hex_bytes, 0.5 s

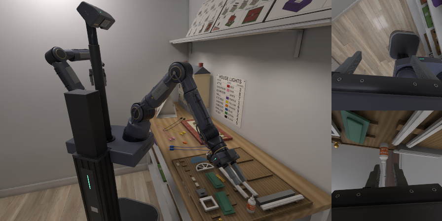R 276 494 580, 39 56 -73, 84 12 54, 29. L -533 240 1397, 0 100 0, 94 0 -34, 110. Base. Camera 1471, -1 32 95, 100 3 0

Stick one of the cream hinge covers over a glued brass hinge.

9A289C63B5D4A4B4A5BDA800800800800800800000800800800
